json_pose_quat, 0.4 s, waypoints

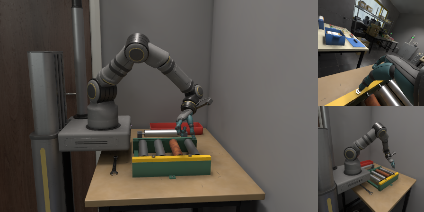R 396 -190 151, 14 -45 -88, -81 -56 16, 31, tips 14 9 105, 13 68 92, 5 37 63. Base. Camera 207 -1098 465, 9 97 -21, 100 -9 1
{"arm": {"position": [0.396, -0.190, 0.151], "rotation": [0.176, 0.867, -0.435, 0.171], "gripper": 0.031, "thumb": [0.014, 0.009, 0.105], "index": [0.013, 0.068, 0.092], "middle": [0.005, 0.037, 0.063]}, "base": [0.000, 0.000, 0.000]}

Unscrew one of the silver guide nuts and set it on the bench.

{"arm": {"position": [0.402, -0.192, 0.126], "rotation": [0.100, 0.701, -0.700, 0.094], "gripper": 0.024, "thumb": [0.013, 0.013, 0.091], "index": [0.014, 0.059, 0.091]}}
